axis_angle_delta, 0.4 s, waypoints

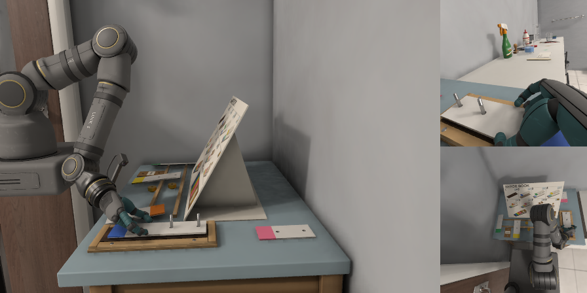R 395 -208 806, 80 4 -60, 6 -100 2, 31, tips 14 10 97, 13 68 96, 5 38 53. Base. Camera 531 -842 1101, 3 98 -20, 100 -3 -3

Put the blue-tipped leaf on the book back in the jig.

position: 0.0 0.1 0.0; gripper: 2.8; thumb: -0.1 0.0 0.0; index: 0.0 -0.1 0.0; middle: 0.0 0.0 0.0
base: 0.1 0.0 0.0
